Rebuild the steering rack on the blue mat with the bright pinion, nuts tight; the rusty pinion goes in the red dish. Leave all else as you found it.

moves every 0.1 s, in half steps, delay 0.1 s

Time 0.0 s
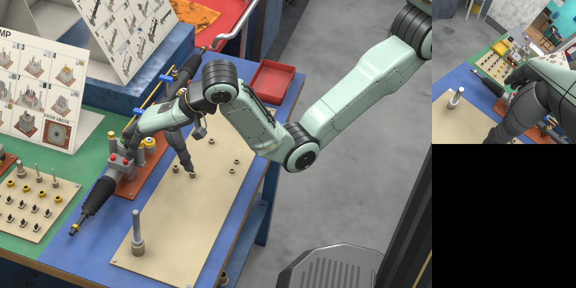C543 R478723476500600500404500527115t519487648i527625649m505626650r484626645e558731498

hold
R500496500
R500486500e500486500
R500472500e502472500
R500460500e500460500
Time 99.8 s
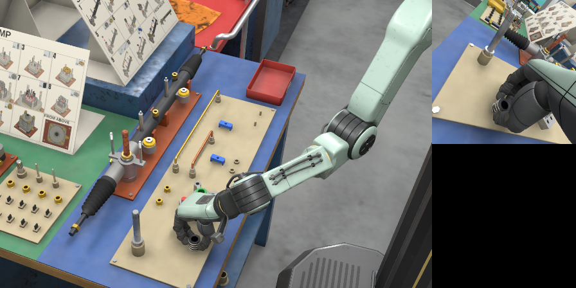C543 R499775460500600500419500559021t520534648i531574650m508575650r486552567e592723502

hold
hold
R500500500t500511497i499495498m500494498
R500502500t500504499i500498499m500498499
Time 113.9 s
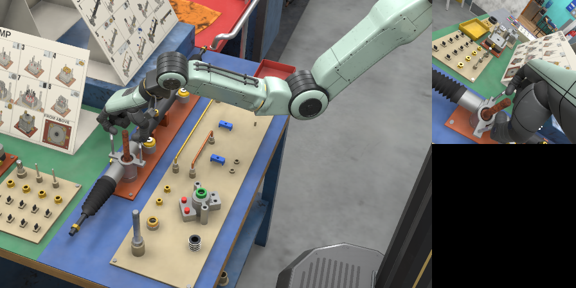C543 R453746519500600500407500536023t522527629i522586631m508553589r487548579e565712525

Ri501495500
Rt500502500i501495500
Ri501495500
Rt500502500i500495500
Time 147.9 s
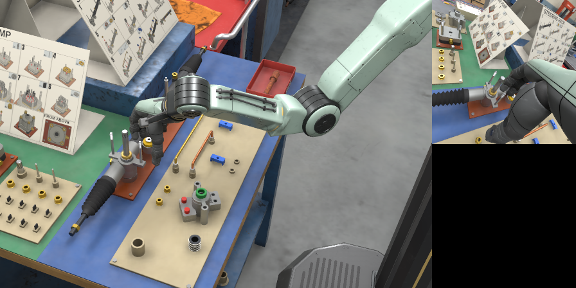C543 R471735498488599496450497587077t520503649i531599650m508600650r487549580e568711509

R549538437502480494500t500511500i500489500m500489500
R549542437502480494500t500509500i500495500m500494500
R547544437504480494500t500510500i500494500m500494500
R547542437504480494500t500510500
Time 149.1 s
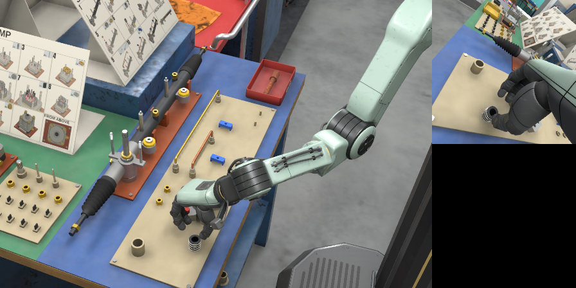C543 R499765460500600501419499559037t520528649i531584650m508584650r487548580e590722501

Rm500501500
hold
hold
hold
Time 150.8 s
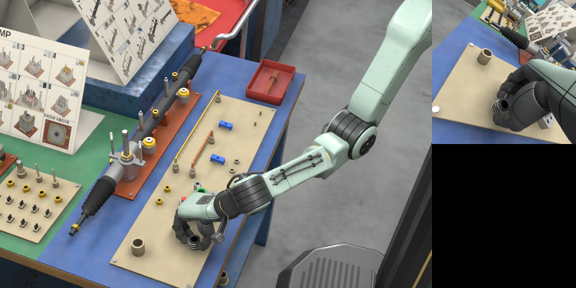C543 R500775460500600500419500559024t519534649i531578650m508578650r487549580e592723502

Rt501504498i500499499m500499499
Rt502513496i499499498m500499498r500500497
Rt502519495i499496498m500496497r500500496
R500488500t501516496i499494498m500494497
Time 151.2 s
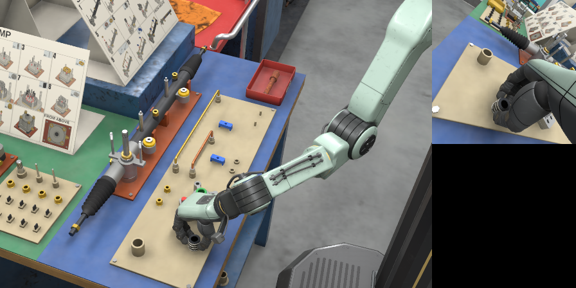C543 R500775460500600500419500559023t520535648i531577650m508577650r487549578e592723502

R500466500i499492498m500493497r500500497
R500462500500500498500t501513497r500500497
Rr500500497
R500496502r500501497
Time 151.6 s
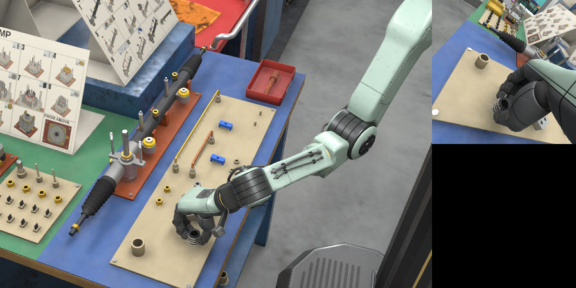C543 R500769460500600500419500559022t520536648i531577650m508577649r487549574e591722502

Ri499493498r500501497
hold
R496486506500502500500r500501497
R487464515500504502500
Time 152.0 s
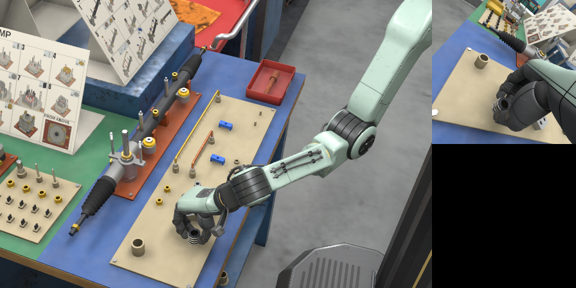C543 R500769460501600500419501559021t520536648i531577650m508577649r487550571e591722502

R474452529500510502500
R460454548500516500500r500501498
R453456559500518500500
R449458561500520500500
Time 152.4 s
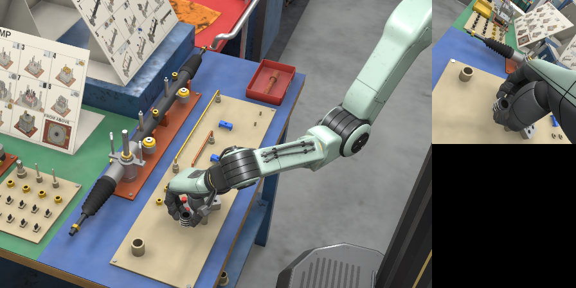C543 R493760468500600500425500566021t520536648i531577650m508577649r487551568e587721502

R449458561500520500500
R451458561502520500500
R451458561502520500500
R449456561500520502500
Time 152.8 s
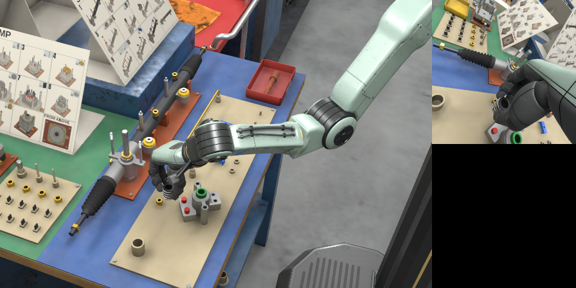C543 R482751482500600500436500577021t520536648i531577650m508577649r487551567e578716503

R451456561500520502500
R451456561500520500500
R451458561502520500500
R451458561502520500500
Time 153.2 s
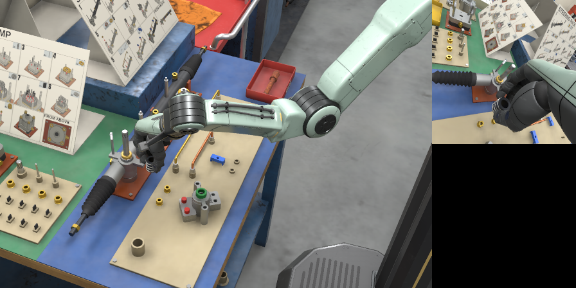C543 R471741495500600500448500586021t520536648i531577650m508577649r487551567e567709506

R451458561500520500500
R449458561500520502500
R451466561500518502500
R453476559500518502500
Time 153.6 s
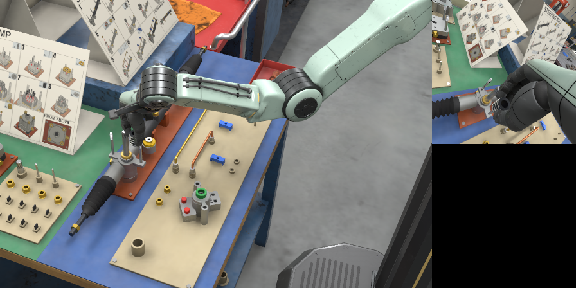C543 R460733509499600500462500592021t520536648i531577650m508577649r487551567e556700509

R462490546502514500500
R479504525502508500500
R492510508500504502500
hold
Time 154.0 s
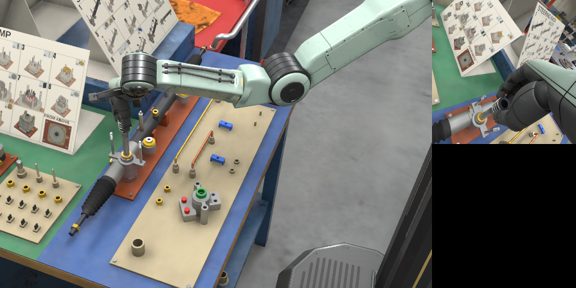C543 R454732517500600500470500595021t520536648i531577650m508577649r487551567e548691512

R502500500
hold
hold
R500510500
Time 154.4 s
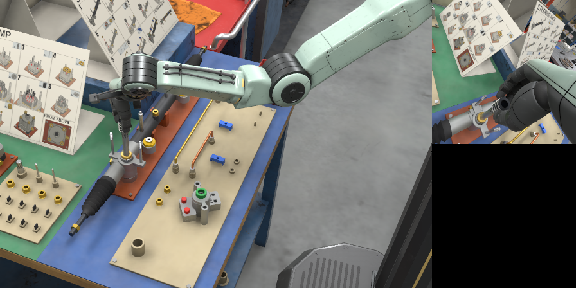C543 R454732517499600500471500596021t520536648i531577650m508577649r487551567e548692512

R500524500
R500540500
R502552502
R502564502
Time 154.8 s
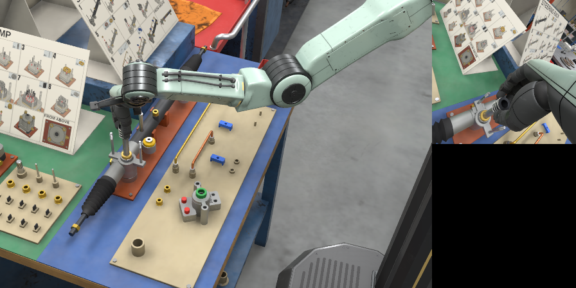C543 R453739517499600500471500596021t520536648i531577650m508577649r487551567e549693512

R502566500
R502554500
R500538500
R500518500
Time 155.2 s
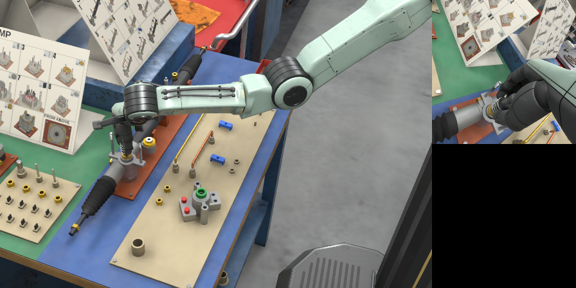C543 R454752517499600500471500596021t520536648i531577650m508577649r487551567e550694513

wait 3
R500500500t500507498i499497499m500497499
R500502500t501500500i500499500m500499500
Rt500499500i500501500m500501500
hold
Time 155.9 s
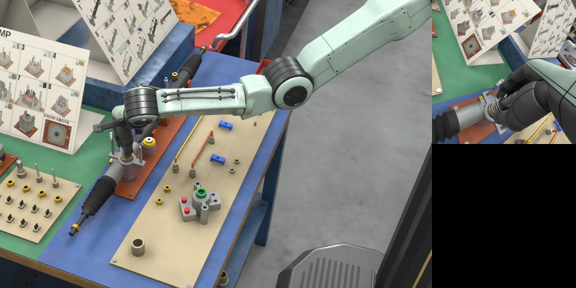C543 R454753517499600500471500596023t520535649i531577650m508577649r487551567e550694513

Rt500499500i500501500m500501500
Ri500501500m500502500
Rt500495500i500505500m500506500r500500501
Rt500491500i500509500m500509500r500498506
Rt500489500i499511500m500511500
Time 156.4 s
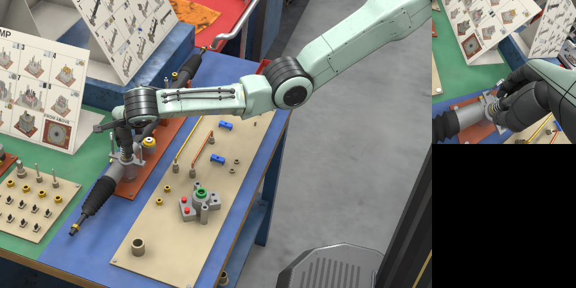C543 R454753517499600500471500596028t520533649i531579650m508580649r487551567e550694513

R500494500t500489500i499512500m500511500r500499506
R500466500t500492500r500499507
R500434500r500499506
R500408500t500497500
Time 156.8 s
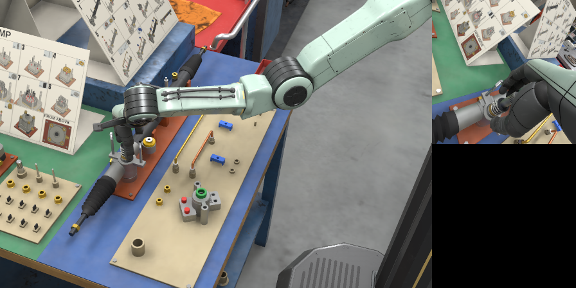C543 R454750517499600500471500596054t520520649i531593650m508593649r487549575e550695513

R502398500r500500502
R506410498500498500500
R512436493500492498500
R527472485500484498500
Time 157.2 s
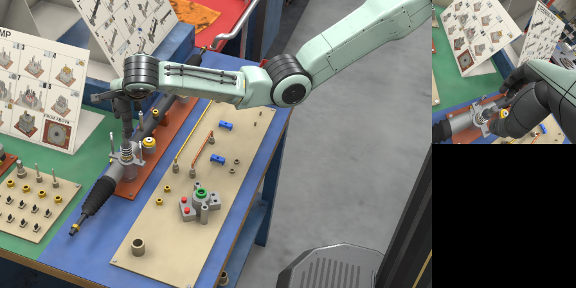C543 R454730517498600500470500595058t520518649i530594650m508595649r487548579e549693512

R543504476500476500500
R553524471500472500500
R555528471502470498500
R553530471502470498500
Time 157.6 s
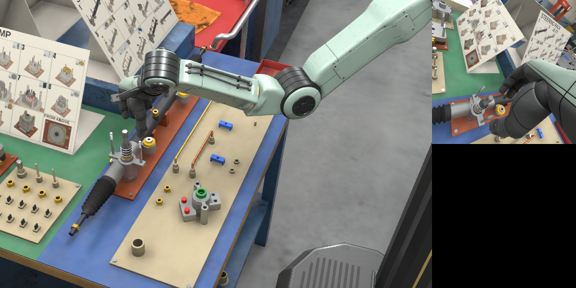C543 R462729512498600499455500589058t520518649i530595650m508595649r487548580e557702512

R551530471500470498500
R553530473500470498500
R553528471500470500500
R553528471500470500500
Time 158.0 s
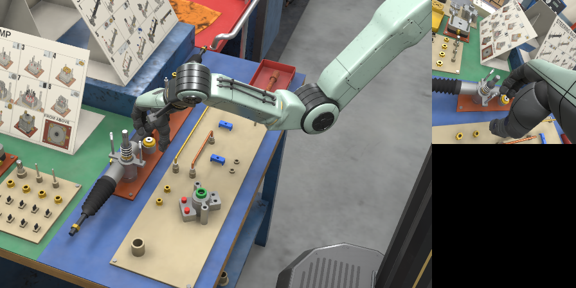C543 R474735506499600500435499576058t520517649i530595650m508595649r487548580e570714513

R553528471500470498500
R553530471498470498500
R553530471498470500500
R553528471500470500500
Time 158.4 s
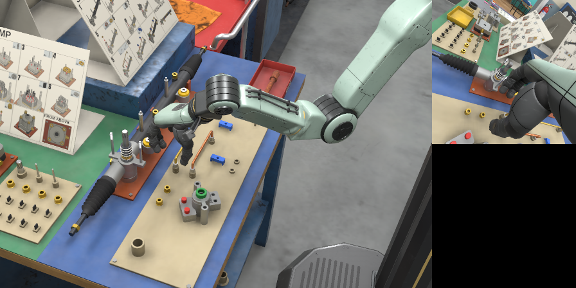C543 R485741499499600500419500559058t520517649i530595650m508595649r487548580e583723515

R553528471500472498500
R553528473500472498500
R549530471500472498500
R537534480500478500500
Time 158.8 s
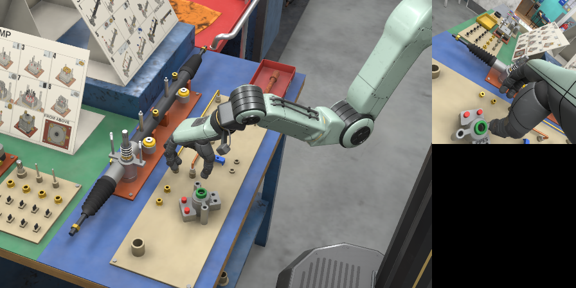C543 R497747493500600500408500540058t520517649i530595650m508595649r487548580e596729518

R523540487498486500500
R512550493
R504554498500498498500
R500534500
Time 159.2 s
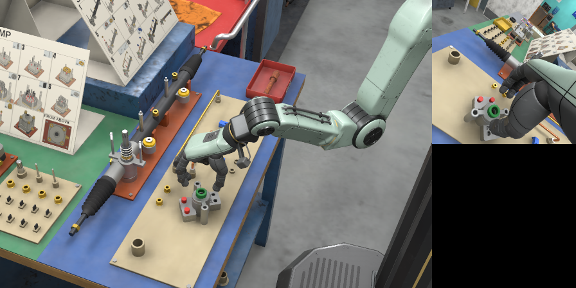C543 R503756489500600500404500529058t520517649i530595650m508595649r487548580e604732522

hold
hold
hold
R500514502
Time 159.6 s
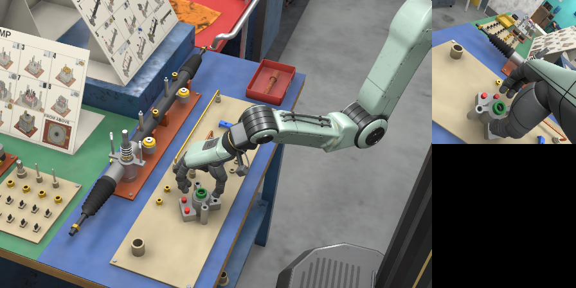C543 R503761489501600500404501528058t520517649i530595650m508595649r487548580e605732522

R500528502
R500532500
R500524500
R500514500
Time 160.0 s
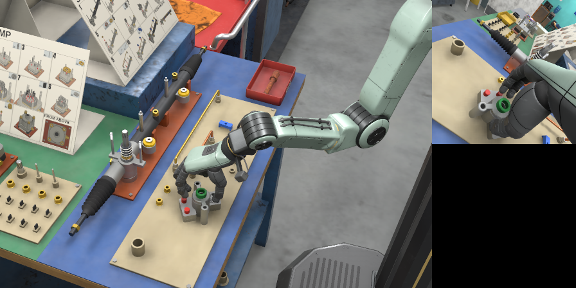C543 R503766489501600500404501528058t520517649i530595650m508595649r487548580e606732523

hold
R500500500
hold
Rt500502500i500499500m500499500
Rt500506500i500495500m500495500
Rt500509500i500492500m500492500
Rt500511500i500489500m500490500
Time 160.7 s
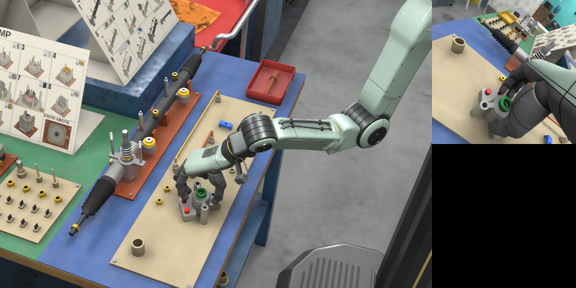C543 R503767489501600500404500528055t520519649i530593650m508593649r487548580e607733523

Rt500502500i500497500m500497500
Rt500505499i500499500m500499500r500500499
Rt501514496i499496498m499496498r500500496
Rt502525494i499490498m499491497
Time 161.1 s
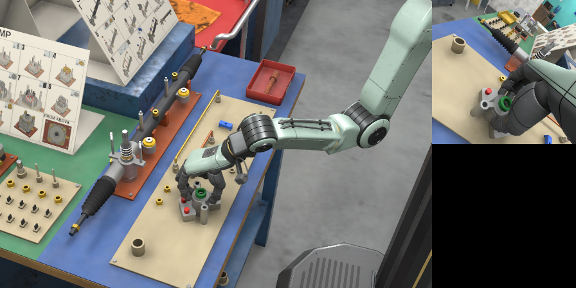C543 R503767489501600500404501528041t520526649i531586650m508586650r487549579e607733523

R500496500t502524494i499489498m499490497r500500496
R500478502t502525493i499486497m500487496r500500497
R500460502500498502500i499485497m500486496r500500497
R500466500t501525493r500500497
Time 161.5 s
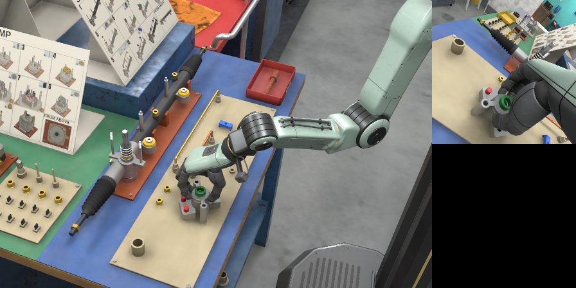C543 R503765490500600500404500528037t520529648i531586650m508586649r487549574e606733523

R500482500r500501497
Rr500501497
hold
R498494500t503526493r500501497
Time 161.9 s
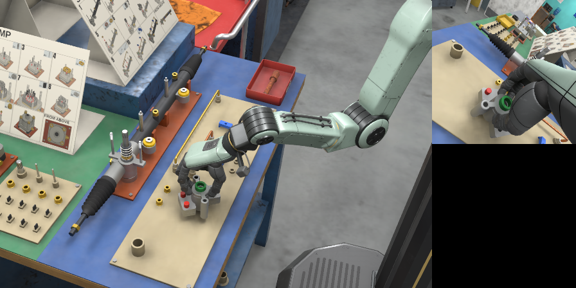C543 R503762490500600500404500528037t519529648i531585650m508585649r487550570e606732523

R488480507500494500500
R477462513500486500500
R467448520500482500500r500502499
R461442524500478500500
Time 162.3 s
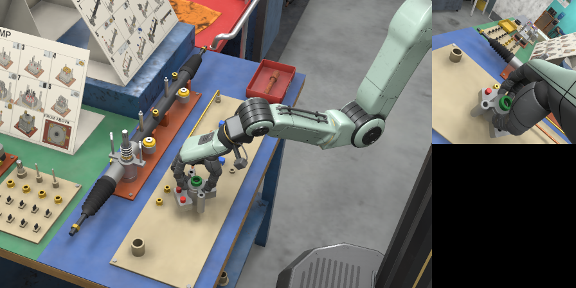C543 R499757491500600500402500521037t519529648i531585650m508585649r487550568e603732523

R457438526500476502500
R457436526500476502500
R457436524500478502500
R457436524500478502500
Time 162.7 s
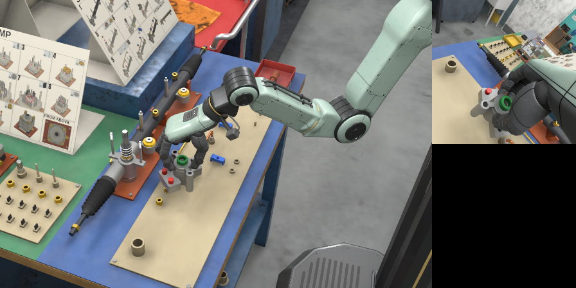C543 R490744497500600500400500503037t519529648i531585650m508585649r487552567e594729523

R457436526500476500500
R457438526500476500500
R457440526500476502500
R457444526500476502500
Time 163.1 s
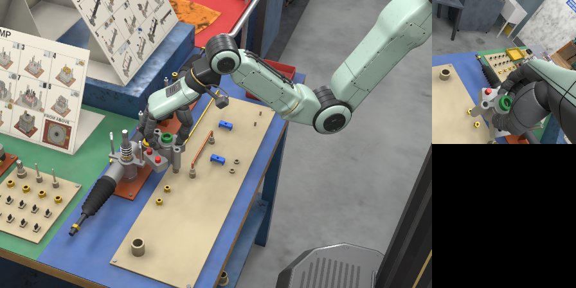C543 R480731503499600500401499485037t519529648i531585650m508585649r487552567e581723525

R453448526500476502500
R453456526500474500500
R451466529500472500500
R449472529498472502500
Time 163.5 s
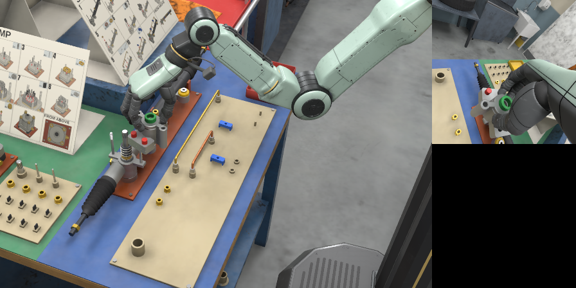C543 R470721509499600500406499466037t519529648i531585650m508585649r487552567e568715529

R450478531498474502500
R450482531500474502500
R453488528500474502500
R461498524500476502500
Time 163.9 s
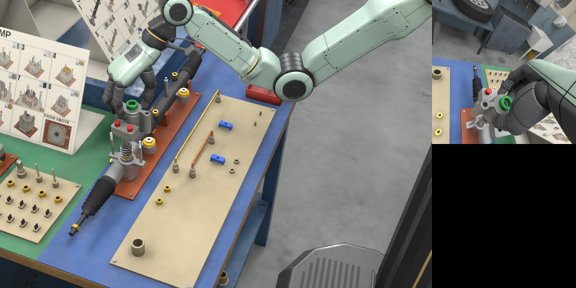C543 R459718515499600500415499447037t519529648i531585650m508585649r487552567e557706535

R475522515500486502500
R490544505500494502500
R500550500
R502540500
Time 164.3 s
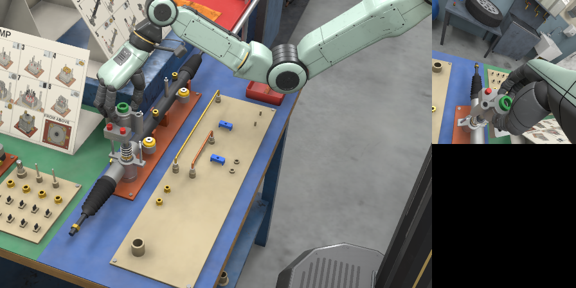C543 R454725518499600500421499439037t519529648i531585650m508585649r487552567e554702538

R502520500
R502506500
hold
hold
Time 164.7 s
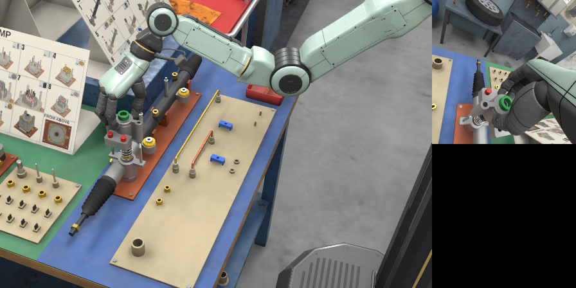C543 R454729518498600500421498439037t519529648i531585650m508585649r487552567e556704538

hold
hold
R502494500
hold
hold
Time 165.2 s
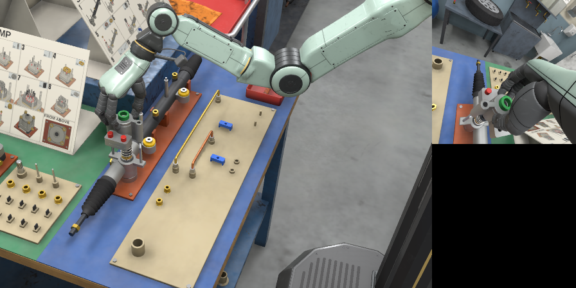C543 R454729518498600500421498439037t519529648i531585650m508585649r487552567e556704538

hold
R502504500
R502512502500502498500
R502520502t504526493i497486497
R500526500
